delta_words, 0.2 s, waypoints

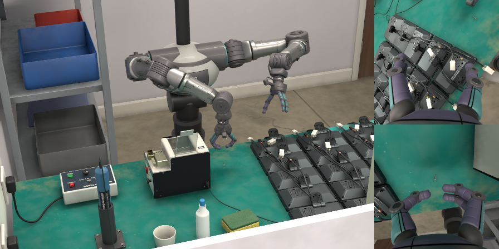R 84 1083 1746, -1 100 -4, -99 -1 -11, 15, tips 0 -14 84, 8 13 85, -8 13 85. L 263 981 1820, -17 77 -62, -61 41 68, 83, tips 0 50 96, 8 -49 97, -8 -49 97. Camera 1912, -2 49 87, 100 3 0

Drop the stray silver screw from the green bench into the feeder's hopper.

R right 2 down 40 away 6 tipaway 3 cw 5 open 1t500500499i500500500m500500500 L down 1 tipaway 0t500500500i500500500m500500500
